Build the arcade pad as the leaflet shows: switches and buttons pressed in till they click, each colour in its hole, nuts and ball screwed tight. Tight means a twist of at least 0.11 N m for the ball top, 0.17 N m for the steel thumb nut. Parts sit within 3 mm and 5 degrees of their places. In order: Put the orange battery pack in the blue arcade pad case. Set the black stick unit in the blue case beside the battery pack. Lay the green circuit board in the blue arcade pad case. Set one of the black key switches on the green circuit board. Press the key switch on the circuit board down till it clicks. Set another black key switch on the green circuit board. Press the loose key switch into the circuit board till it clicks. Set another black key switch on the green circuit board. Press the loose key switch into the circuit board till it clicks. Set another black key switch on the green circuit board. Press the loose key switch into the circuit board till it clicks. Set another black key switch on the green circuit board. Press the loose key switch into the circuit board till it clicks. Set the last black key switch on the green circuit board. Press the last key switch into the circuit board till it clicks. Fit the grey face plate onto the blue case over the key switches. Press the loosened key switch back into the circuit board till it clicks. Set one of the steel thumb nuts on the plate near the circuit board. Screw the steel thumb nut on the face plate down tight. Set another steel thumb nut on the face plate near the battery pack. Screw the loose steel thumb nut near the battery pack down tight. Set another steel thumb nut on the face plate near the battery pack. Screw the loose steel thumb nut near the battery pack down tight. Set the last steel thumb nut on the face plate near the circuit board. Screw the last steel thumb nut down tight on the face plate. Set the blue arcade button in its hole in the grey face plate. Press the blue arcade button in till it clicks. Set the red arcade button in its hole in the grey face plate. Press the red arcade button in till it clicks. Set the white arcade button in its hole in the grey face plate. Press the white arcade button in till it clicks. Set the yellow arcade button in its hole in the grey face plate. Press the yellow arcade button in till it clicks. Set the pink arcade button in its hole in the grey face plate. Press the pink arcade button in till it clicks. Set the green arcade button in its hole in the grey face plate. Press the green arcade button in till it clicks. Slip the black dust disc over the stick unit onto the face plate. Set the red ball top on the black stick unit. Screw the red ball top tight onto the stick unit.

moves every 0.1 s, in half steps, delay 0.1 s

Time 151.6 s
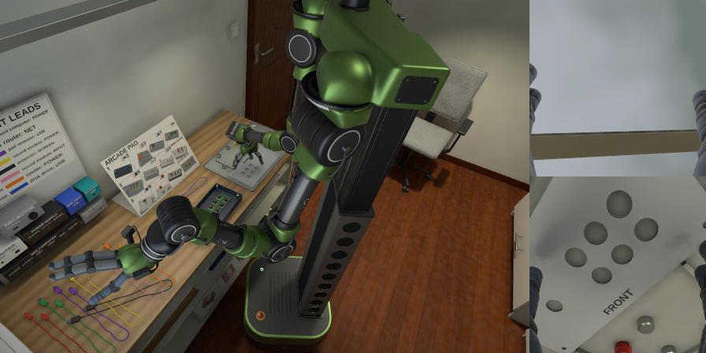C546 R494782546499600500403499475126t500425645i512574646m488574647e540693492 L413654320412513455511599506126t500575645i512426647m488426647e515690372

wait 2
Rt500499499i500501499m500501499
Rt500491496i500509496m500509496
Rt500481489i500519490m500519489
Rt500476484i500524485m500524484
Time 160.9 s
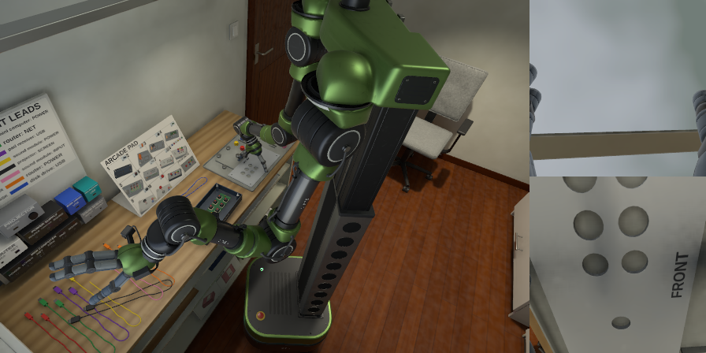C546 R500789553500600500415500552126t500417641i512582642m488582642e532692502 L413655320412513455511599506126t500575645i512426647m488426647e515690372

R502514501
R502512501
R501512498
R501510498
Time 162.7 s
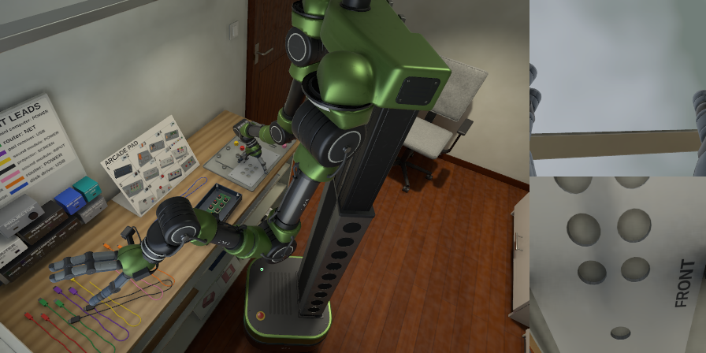C546 R500792553499600501415499552126t500415639i512581643m488581642e531692504 L413655319412513455511599506126t500575645i512426647m488426647e515690372

Rt500502502i500496502m500496502
Rt500503502i500495502m500496502
Rt500504502m500495502
Rt500504502
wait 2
R504508497498500499500i500494503
R505506498500500500500
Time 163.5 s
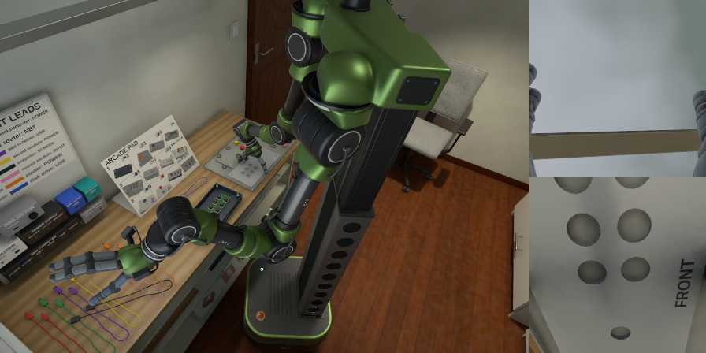C546 R500792553500600501415499552126t500415639i512581642m488581643e531692504 L413655319412513455511599506126t500575645i512426647m488426647e515690372

hold
hold
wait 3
R504504497
hold
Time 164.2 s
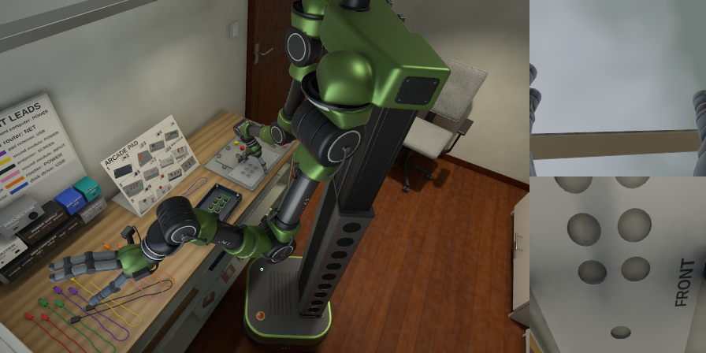C546 R500792553499600501415499552126t500415639i512581643m488581643e531692504 L413655320412513455511599506126t500575645i512426647m488426647e515690372

R503502499
hold
R503502499
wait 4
R504502497
R506502496
hold
hold
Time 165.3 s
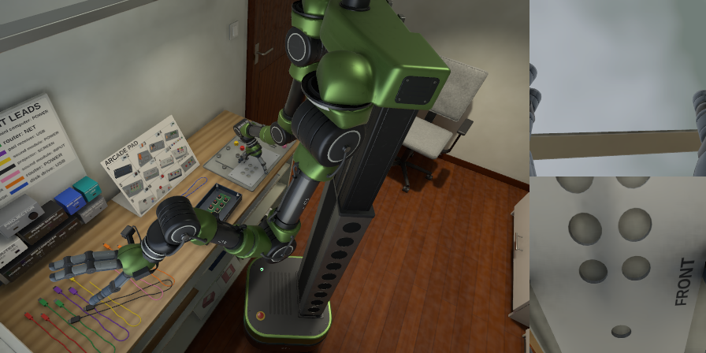C546 R500792553499600501415499552126t500416640i512580643m488579643e531692503 L413655320412513455511599506126t500575645i512426647m488426647e515690372

Ri500495502m500495502
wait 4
R503502499t500502501i500497501m500498501
R503500499t500499500i500500501m500500501
R503500499499500502500i500501500m500501500
hold
Rt500499499
hold
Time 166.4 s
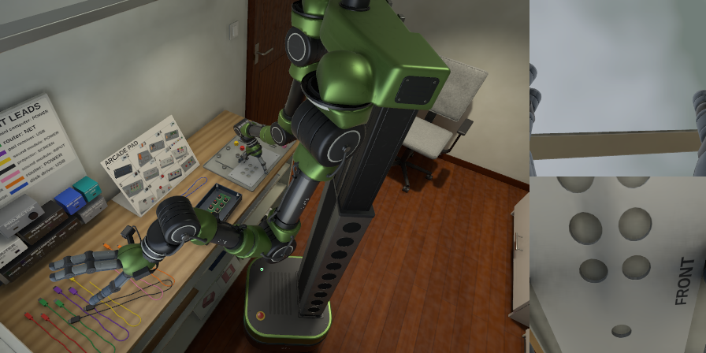C546 R500792553499600501415499552126t500416640i512580643m488580644e532692503 L413655320412513455511599506126t500575645i512426647m488426647e515690372

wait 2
Rm500500499
Ri500500499
Rt500497499i500493503m500494503
Rt500498499m500496503
Ri500496503m500497502
Rt500506503i500498501
Rm500498500
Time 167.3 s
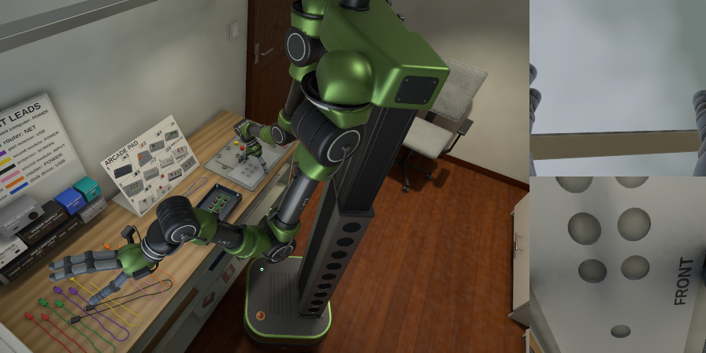C546 R500792553498600501415498552126t500415640i512579644m488579644e532692503 L413655320412513455511599506126t500575645i512426647m488426647e515690372

Rt500508504i500495501m500496501
Rt500506503i500494502m500495502
hold
hold
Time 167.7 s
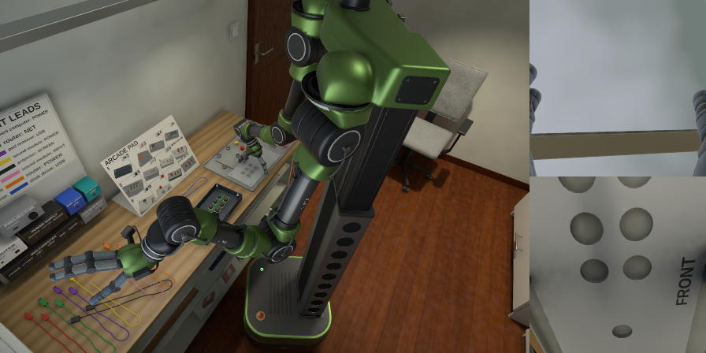C546 R500792553499600501415499552126t500417641i512579644m488579644e532692503 L413655320412513455511599506126t500575645i512426647m488426647e515690372

R503504499499500497500
R503508499496500494500
R503510499
R503510499496500494500
hold
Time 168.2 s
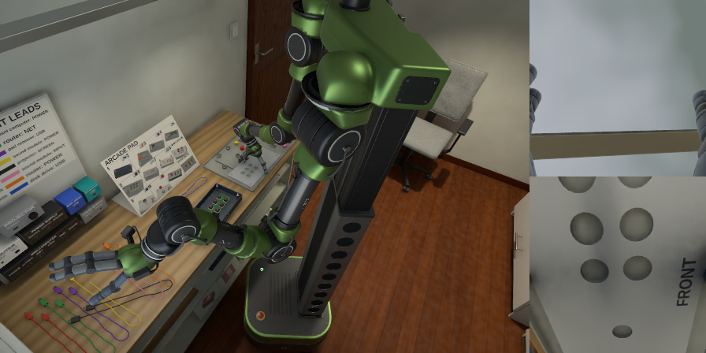C546 R500792553500600500415500552126t500418641i512580643m488580643e531692504 L413655320412513455511599506126t500575645i512426647m488426647e515690372

Rt500504502i500492504m500493503
R503506499498500499500
R503502499501500503500
R503500499501500503500
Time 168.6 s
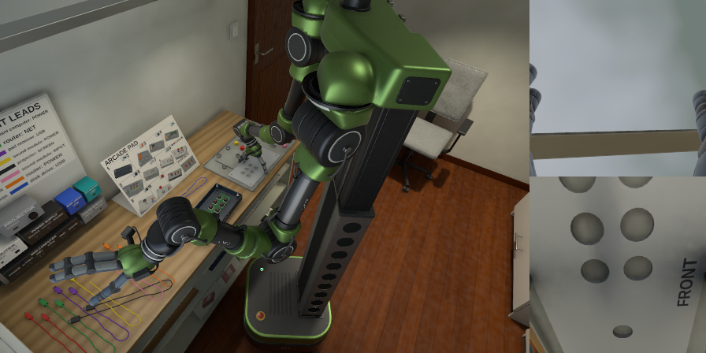C546 R500792553500600500415500552126t500418641i512580643m488580643e531692504 L413655319412513455511599506126t500575645i512426647m488426647e515690372

R503498499503498504500
R503496499502498505500
R503496499504500506500
R503494499505500509500
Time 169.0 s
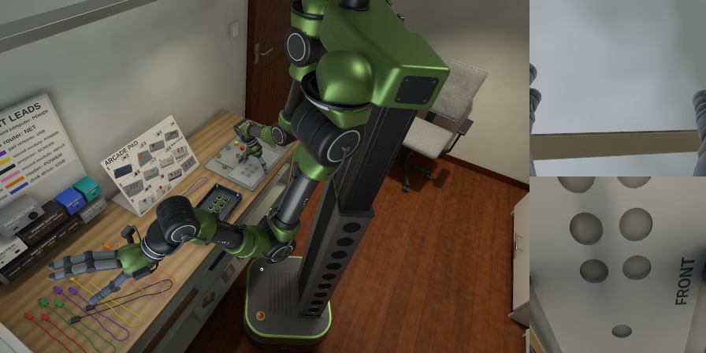C546 R500792553498600501415498552126t500417641i512579644m488579644e532692502 L413655320412513455511599506126t500575645i512426647m488426647e515690372

R503494499506500510500
R503494499506500510500t500505503i500497501m500498501
R502494501t500507504i500496502m500497502
R501496503504500506500t500507504i500496502m500496502
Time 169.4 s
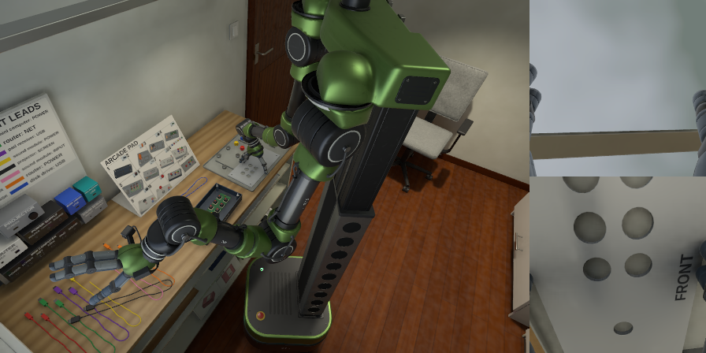C546 R501791553494600504415493552126t500418642i512574646m488574646e535693499 L413654320412513455511599506126t500575645i512426647m488426647e515690372

Rt500504503i500503499m500502500
R499500502t500504502
Rt500505502m500504498
hold
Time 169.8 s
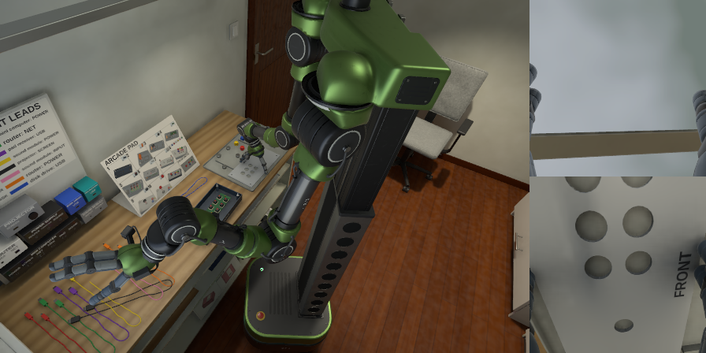C546 R501790552493600505415491552126t500419643i512574646m488575646e536693498 L413655320412513455511599506126t500575645i512426647m488426647e515690372

R502500501500500500500t500506502
Rt500506503
Rt500506503
Rt500506503
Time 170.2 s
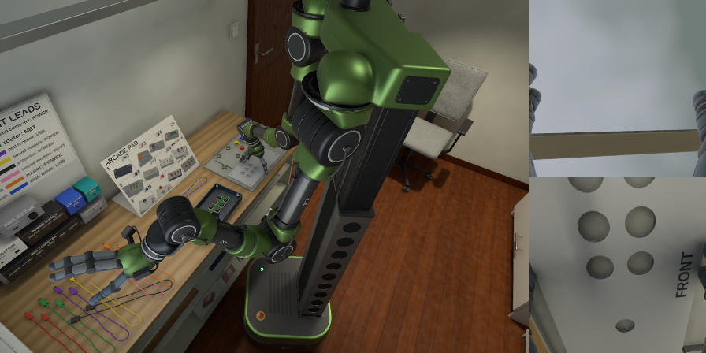C546 R501790552493600504415492552126t500421643i512576646m488577645e536693498 L413655320412513455511599506126t500575645i512426647m488426647e515690372

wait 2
R499492502
R499482502
R499480502
hold
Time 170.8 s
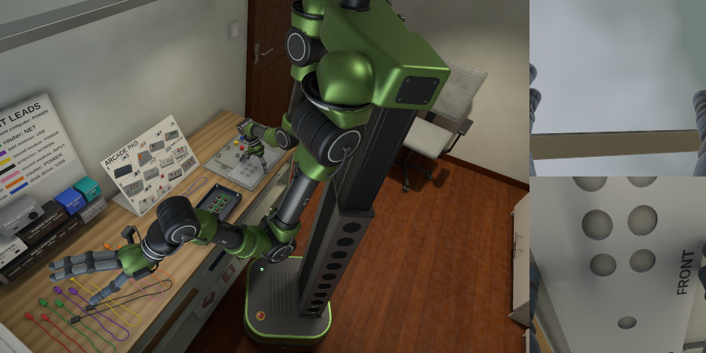C546 R501789552493600504415492552126t500424645i512576646m488577645e536693497 L413655320412513455511599506126t500575645i512426647m488426647e515690372

Rt500499500
Rt500497498
Rt500496498
hold
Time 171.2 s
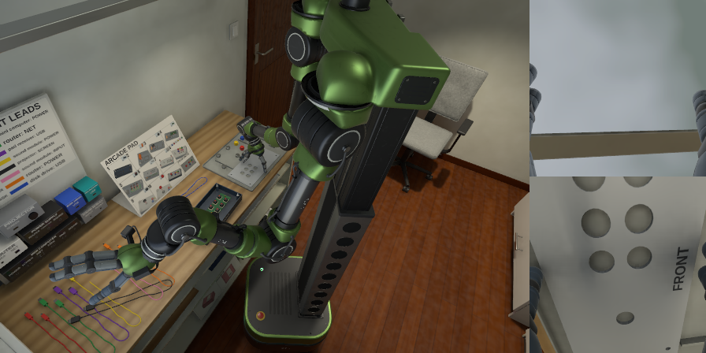C546 R501787552493600505415491552126t500425645i512576646m488577645e537693497 L413655320412513455511599506126t500575645i512426647m488426647e515690372

hold
R498502504498500499500t500494497i500506497m500505497
R493506506495500496500
R492510507494500493500t500495497i500505497
R493512506495500491500
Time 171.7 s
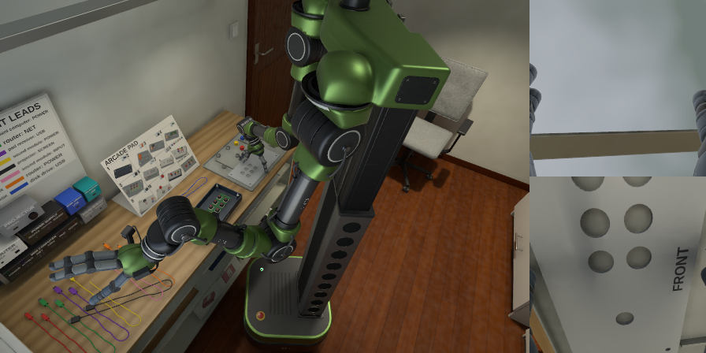C546 R501788553493600504415492552126t500419642i512580644m488580643e536693498 L413655320412513455511599506126t500575645i512426647m488426647e515690372

R498514504495500491500
R499516502
R502516501
R502514501
